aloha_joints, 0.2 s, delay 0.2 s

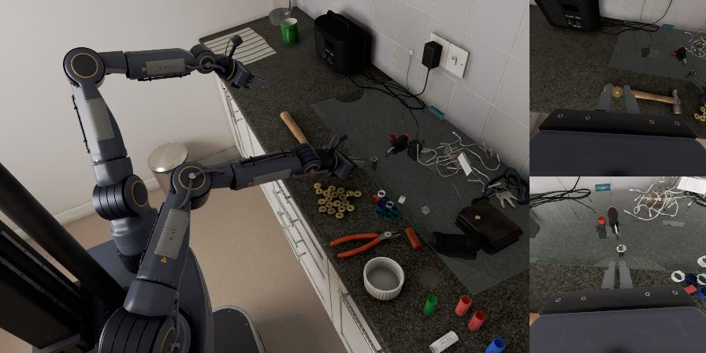R joints -56 95 -75 57 76 20 167, 733 120 37, 81 12 -57, 15 -99 0, 6. L joints 65 19 51 92 146 -25 -2, 572 450 207, 74 6 -67, 9 -100 0, 19. Torso joints 528. Camera 307 -559 844, 13 68 -72, 92 -35 -17
[1.130, 0.325, 0.897, 1.608, 2.556, -0.437, -0.041, 0.18, -0.975, 1.656, -1.302, 1.002, 1.333, 0.348, 2.916, 0.05, 0.528]

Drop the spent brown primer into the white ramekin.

[1.130, 0.324, 0.898, 1.606, 2.557, -0.440, -0.041, 0.00, -1.051, 1.483, -1.262, 1.237, 1.407, 0.379, 2.686, 0.00, 0.527]
